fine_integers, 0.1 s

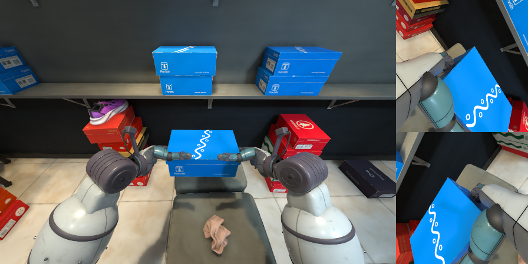R 693 -103 697, 34 89 -29, 68 -45 -58, 119, tips 21 -44 130, 30 159 130, 6 161 131. L 696 63 701, 35 -89 -30, -69 -46 57, 119, tips 21 44 130, 30 -159 130, 6 -161 131. Base. Head 0 38. Camera 307 0 1106, 79 0 -62, 0 -100 0
69343,-10307,69715,-18881,-5350,-8676,11900,2124,-4442,12998,3024,15930,13044,607,16067,13108,69593,6345,70137,18947,-5495,8829,11900,2141,4385,13035,2979,-15911,13049,579,-16065,13092,0,0,0,12,6635

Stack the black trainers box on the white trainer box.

73404,-8602,73394,-17792,-5841,-8246,11900,2125,-4443,12997,3157,14686,13766,774,13158,14288,73468,3812,73799,17843,-5971,8341,11900,2093,4408,12991,2979,-14685,13762,716,-13017,14193,1,-8,-1,12,6638
